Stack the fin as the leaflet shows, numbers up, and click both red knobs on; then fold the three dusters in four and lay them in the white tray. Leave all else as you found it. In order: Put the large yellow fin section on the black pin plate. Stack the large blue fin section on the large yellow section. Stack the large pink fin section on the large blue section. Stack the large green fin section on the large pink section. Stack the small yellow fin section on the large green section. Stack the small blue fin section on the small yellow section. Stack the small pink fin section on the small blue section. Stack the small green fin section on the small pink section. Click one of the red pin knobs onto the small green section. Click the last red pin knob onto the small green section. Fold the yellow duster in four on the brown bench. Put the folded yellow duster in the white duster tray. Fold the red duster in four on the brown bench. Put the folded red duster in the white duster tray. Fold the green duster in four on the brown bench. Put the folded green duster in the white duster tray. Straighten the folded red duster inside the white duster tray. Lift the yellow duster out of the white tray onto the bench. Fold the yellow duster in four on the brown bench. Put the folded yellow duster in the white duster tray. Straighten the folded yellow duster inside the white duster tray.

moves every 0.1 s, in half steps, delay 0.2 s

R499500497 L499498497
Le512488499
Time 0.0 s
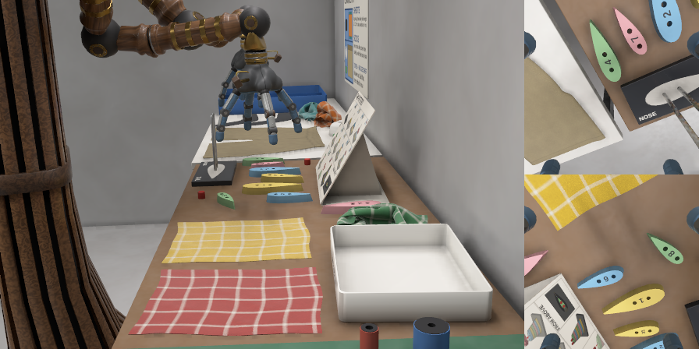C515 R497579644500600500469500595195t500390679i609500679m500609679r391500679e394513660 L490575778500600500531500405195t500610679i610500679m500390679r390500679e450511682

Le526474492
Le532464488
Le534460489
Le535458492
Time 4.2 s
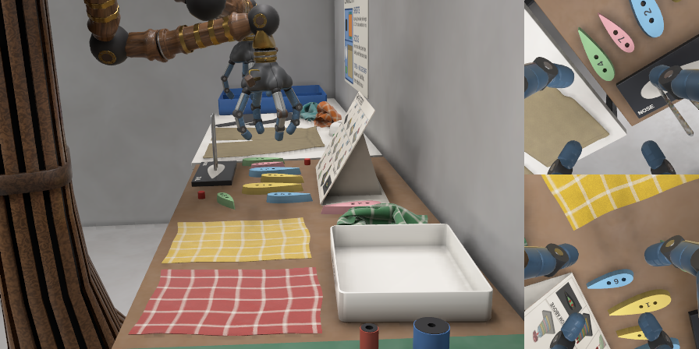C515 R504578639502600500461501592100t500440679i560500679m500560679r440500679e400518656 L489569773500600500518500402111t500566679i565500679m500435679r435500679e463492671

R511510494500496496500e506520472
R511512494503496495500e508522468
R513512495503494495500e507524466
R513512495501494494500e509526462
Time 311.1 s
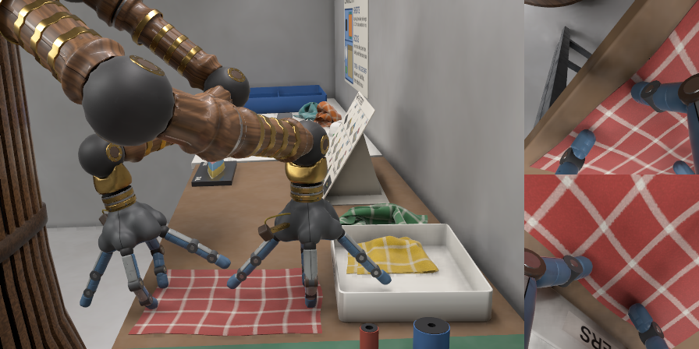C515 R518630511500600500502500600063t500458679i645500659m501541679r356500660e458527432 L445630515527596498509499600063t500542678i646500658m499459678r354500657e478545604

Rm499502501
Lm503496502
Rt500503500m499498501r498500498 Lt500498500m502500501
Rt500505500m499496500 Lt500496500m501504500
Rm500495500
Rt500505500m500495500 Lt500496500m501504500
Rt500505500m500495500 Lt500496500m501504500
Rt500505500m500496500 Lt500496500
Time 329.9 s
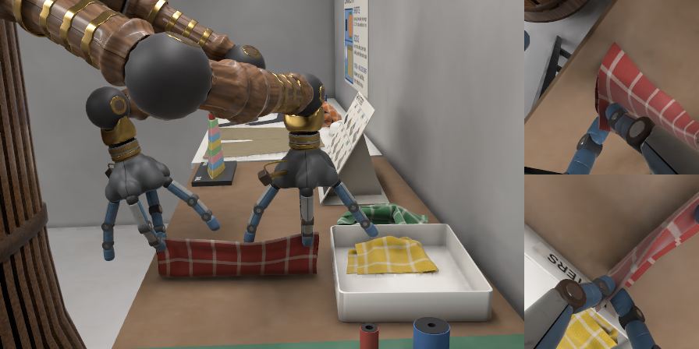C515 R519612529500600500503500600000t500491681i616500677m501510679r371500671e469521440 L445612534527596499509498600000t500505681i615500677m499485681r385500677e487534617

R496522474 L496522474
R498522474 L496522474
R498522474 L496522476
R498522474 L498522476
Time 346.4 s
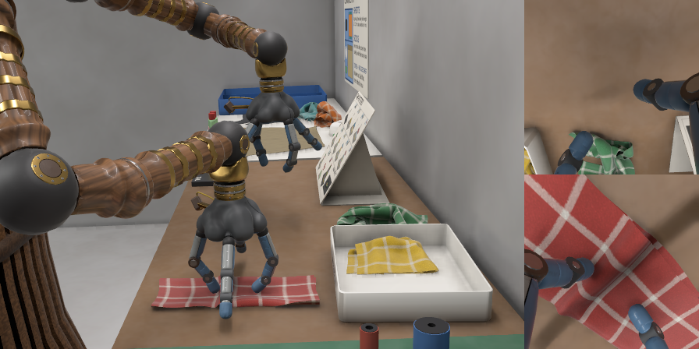C515 R482630518500600500600500494060t500462679i646500657m500541678r354500657e425555431 L506594616501600499439501579070t500545679i646500658m500455679r354500657e457505707

Rt500504500m500496500
Rt500504500m500496500
Rt500504501m500496501
Rt500504501m500496501
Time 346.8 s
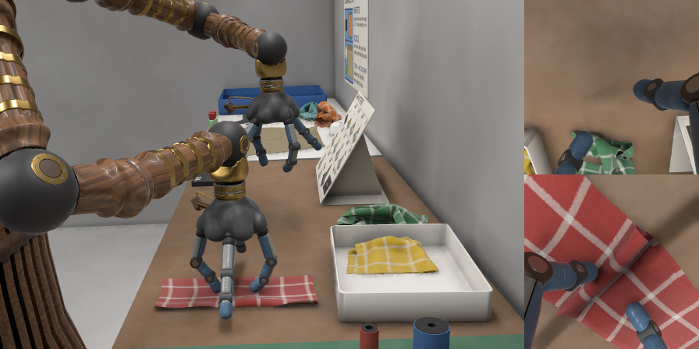C515 R482630518500600500600500494050t500467678i646500657m500537678r354500657e425555431 L506594616501600499439501579070t500545679i646500658m500455679r354500657e457505707

Rt500504500m500496500
Rt500505500m500495500
Rt500505500m500495500
Rt500504500m500495500
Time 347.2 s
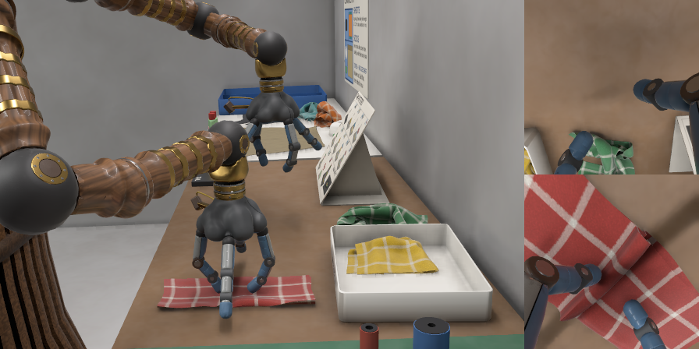C515 R482630518500600500600500494041t500472679i646500657m500532679r354500657e425554431 L506594616501600499439501579070t500545679i646500658m500455679r354500657e457505707

Rt500505500m500495500
Rt500504500m500495500
Rt500504500m500495500
Rt500504500m500495500
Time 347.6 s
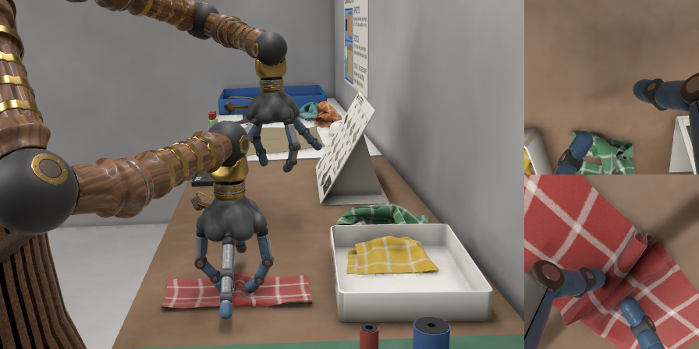C515 R483630518500600500600500494029t500478678i646500657m500527679r354500657e425555431 L506594616501600499439501579070t500545679i646500658m500455679r354500657e457505707

Rt500504500m500495500
Rt500504500m500496500
Rt500504500m500496500
Rt500503501m500496501
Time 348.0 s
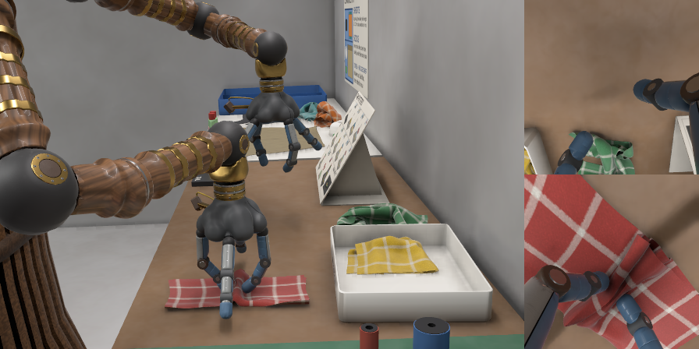C515 R483630518500600500600500494018t500483678i646500657m500521679r354500657e425555431 L506594616501600499439501579070t500545679i646500658m500455679r354500657e457505707

Rt500504500m500495500
Rt500505500m500495500
Rt500506497i499500501m500492496r501500501
Rt500515491i494500505m500479487r507500506
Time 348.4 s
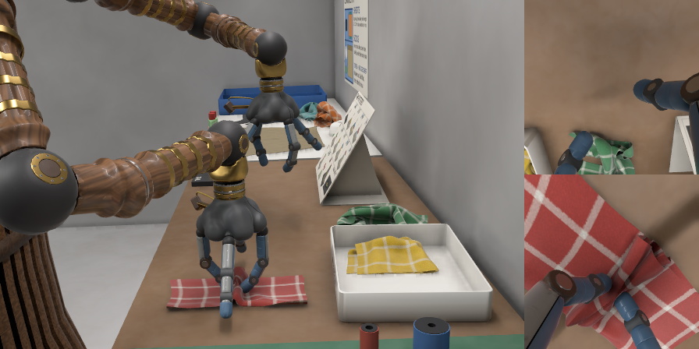C515 R483630518500600500600500494011t500487679i646500657m500517679r354500657e425554431 L506594616501600499439501579070t500545679i646500658m500455679r354500657e457505707

Rt500523485i492500506m500467477
Rt500522485i492500506m500468477r508500506
Ri492500506r508500506
Ri492500506r508500506
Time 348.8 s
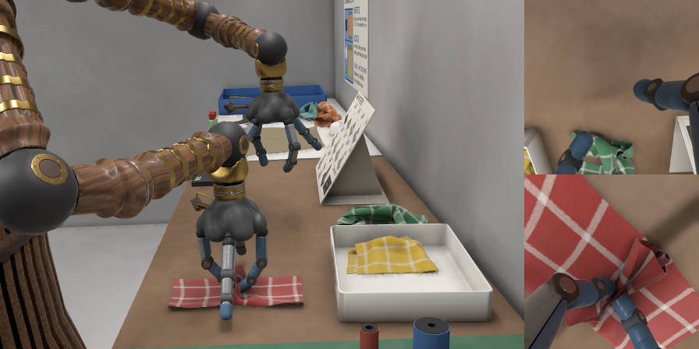C515 R483630518500600500600500494001t500491677i641500661m500512677r359500661e425555431 L506594616501600499439501579070t500545679i646500658m500455679r354500657e457505707

Ri492500505r508500505
Ri492500505r508500505
Ri492500505r508500505
Ri492500505r508500505
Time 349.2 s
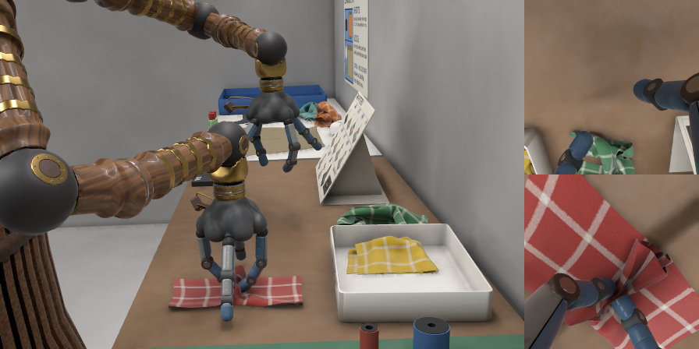C515 R482630518500600500600500494001t500492677i632500668m500512677r368500668e425555431 L506594616501600499439501579070t500545679i646500658m500455679r354500657e457505707

Ri492500504r509500505
Ri491500504r507500504
Rr505500502
Rr504500501
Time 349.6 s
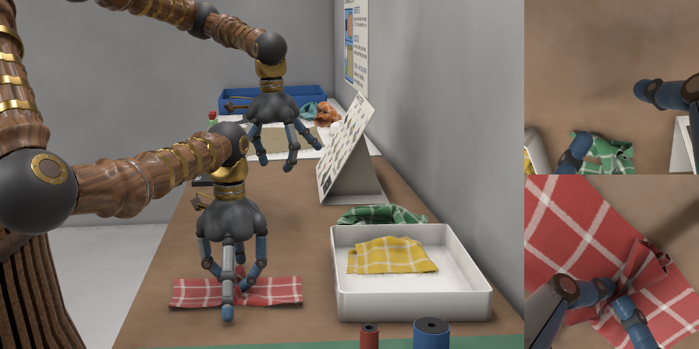C515 R482630518500600500600500494001t500492677i622500674m500512677r378500674e425555431 L506594616501600499439501579070t500545679i646500658m500455679r354500657e457505707

hold
Rr501500501
hold
hold
Rr501500500
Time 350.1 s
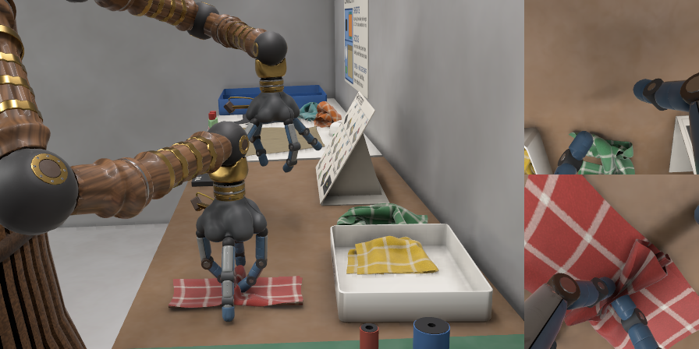C515 R482630518500600500600500494001t500492677i616500676m500512677r384500677e425555431 L506594616501600499439501579070t500545679i646500658m500455679r354500657e457505707

hold
hold
R498500500
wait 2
R498500498
R498498500
hold
R498500500
hold
Rt500520486m500470478r499500500
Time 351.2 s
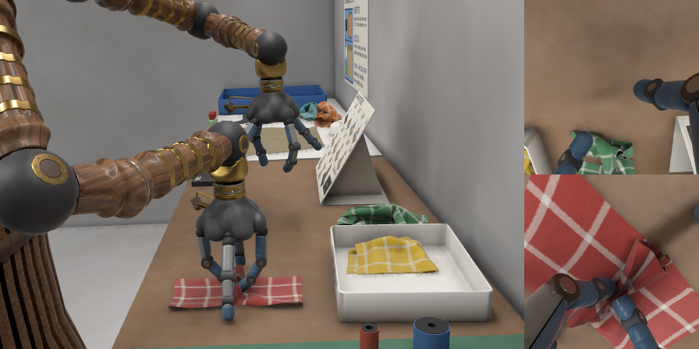C515 R482630518500600500600500494001t500492677i616500676m500512677r385500677e425555431 L506594616501600499439501579070t500545679i646500658m500455679r354500657e457505707

Rt500509492i509500496m500482487r491500496
Rt500489499i520500489m500505497r483500491
Rt500476503i524500486m500519502r477500485
Rt500478503i519500487m500524504r480500486
Rt500484502i512500490m500518504r485500489
Rt500491501
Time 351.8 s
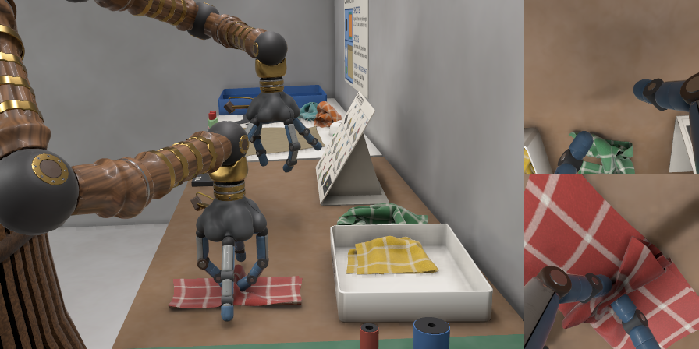C515 R482630518500600500600500494015t500481677i634500667m500516675r369500669e425555431 L506594616501600499439501579070t500545679i646500658m500455679r354500657e457505707

Ri503500497
Ri503500497m500501501
Rt500499500i506500495
Rt500504499i505500496m500495498r501500501
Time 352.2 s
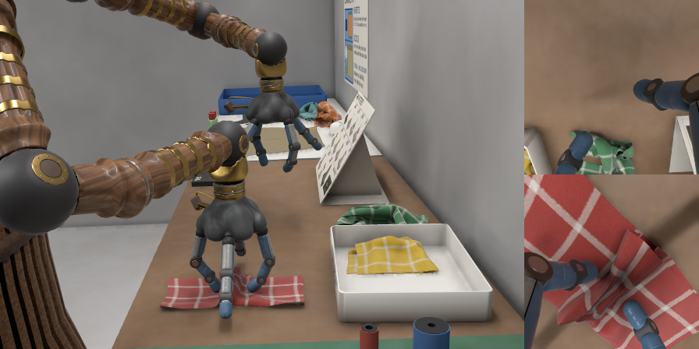C515 R482630518500600500600500494047t500466679i640500663m500533678r354500658e425555431 L506594616501600499439501579070t500545679i646500658m500455679r354500657e457505707

Rt500508497i501500499m500490496r505500505
Rt500509497i493500505m500489495r508500507
Ri491500507m500493497r508500507
Rt500495503i506500495m500508504r496500496
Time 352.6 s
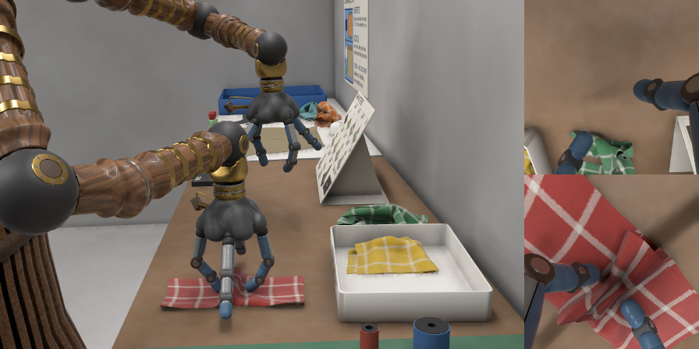C515 R482630518500600500600500494036t500471677i642500661m500526676r357500660e425555431 L506594616501600499439501579070t500545679i646500658m500455679r354500657e457505707

hold
R498502498
R498504498t500494501m500506501
Rt500487501m500512501
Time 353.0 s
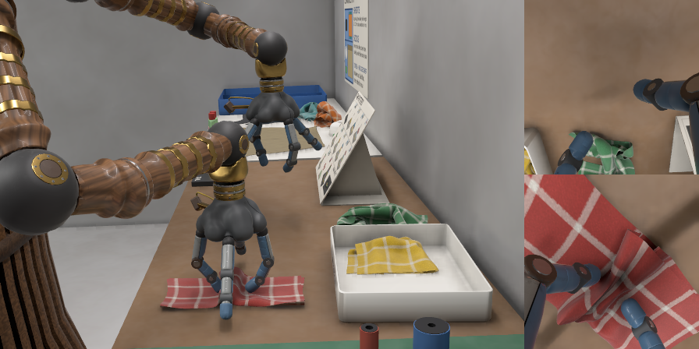C515 R482630518500600500600500494040t500470678i644500659m500530678r356500659e425555431 L506594616501600499439501579070t500545679i646500658m500455679r354500657e457505707

Rt500480501m500520501
Rt500473500m500526500
Rt500470499m500531499
Rt500470498m500532498
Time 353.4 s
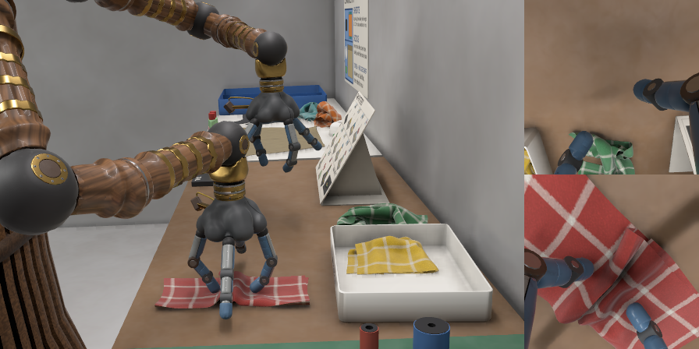C515 R482630518500600500600500494065t500457678i646500658m500541678r354500658e425555431 L506594616501600499439501579070t500545679i646500658m500455679r354500657e457505707

Rt500478498m500527498
Rt500488499m500519499
Rt500510501i499500501m500486500r502500502
Rt500526500i495500504m500463497r506500505
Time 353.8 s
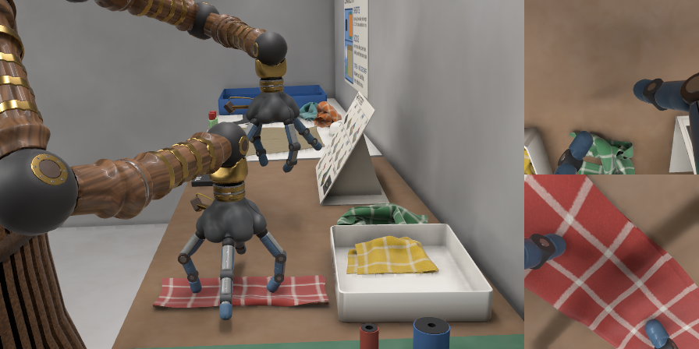C515 R482631518500600500600500494132t500423676i646500658m500575676r354500658e425555431 L506594616501600499439501579070t500545679i646500658m500455679r354500657e457505707

Rt500534496i491500507m500452491r508500506
Rt500526495i492500507m500464491r508500506
Rt500516497i492500506m500481496r508500506
Rt500489505i508500493m500523509r493500495
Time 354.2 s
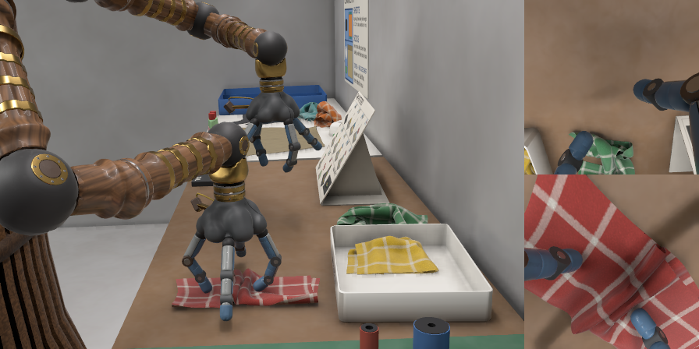C515 R482631518500600500600500494067t500451674i639500663m500538671r361500663e425555431 L506594616501600499439501579070t500545679i646500658m500455679r354500657e457505707

Rt500479506m500534510
Rt500480505r491500493
Rt500486502i504500497m500518502
Rt500491501m500512501
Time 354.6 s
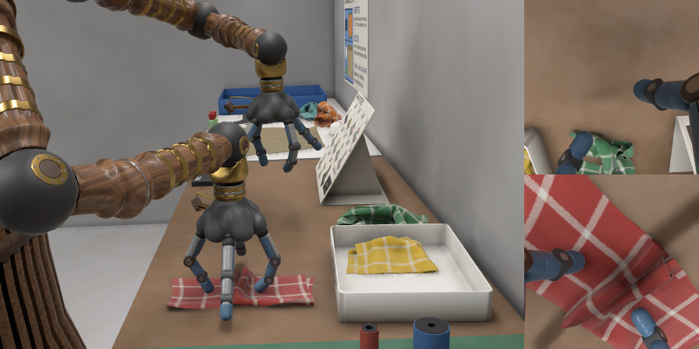C515 R482630518500600500600500494087t500445678i644500659m500551677r356500660e425555431 L506594616501600499439501579070t500545679i646500658m500455679r354500657e457505707

Rt500493501m500510501
hold
hold
Rt500498500m500505501
